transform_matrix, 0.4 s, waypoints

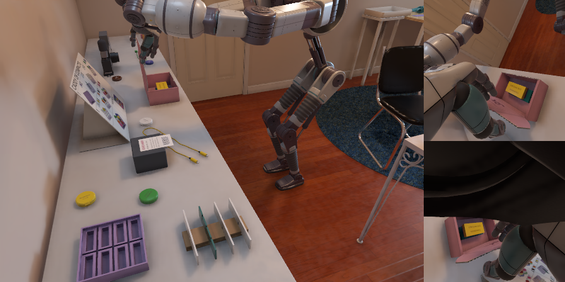R 911 -120 1060, 28 21 -94, -64 76 -2, 58, tips 21 18 153, 30 97 154, 6 97 155. L 898 140 1071, 26 -20 -94, 53 85 -3, 58, tips 21 -19 153, 30 -97 155, 6 -98 154. Base. Camera 981 1408 1448, -23 -79 -56, -95 30 -2
right matrix: -0.713 -0.645 0.276 0.911 -0.610 0.764 0.209 -0.120 -0.346 -0.020 -0.938 1.060; gripper: 0.058; thumb: 0.021 0.018 0.153; index: 0.030 0.097 0.154; middle: 0.006 0.097 0.155
left matrix: -0.808 0.528 0.263 0.898 0.491 0.849 -0.196 0.140 -0.327 -0.030 -0.945 1.071; gripper: 0.058; thumb: 0.021 -0.019 0.153; index: 0.030 -0.097 0.155; middle: 0.006 -0.098 0.154
base: 0.000 0.000 0.000

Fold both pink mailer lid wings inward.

right matrix: -0.713 -0.646 0.272 0.912 -0.610 0.763 0.211 -0.120 -0.344 -0.015 -0.939 1.059; index: 0.030 0.097 0.155
left matrix: -0.723 0.634 0.273 0.909 0.600 0.773 -0.206 0.130 -0.342 0.015 -0.940 1.058; gripper: 0.059; thumb: 0.021 -0.018 0.153; index: 0.030 -0.098 0.155
base: 0.000 0.000 0.001
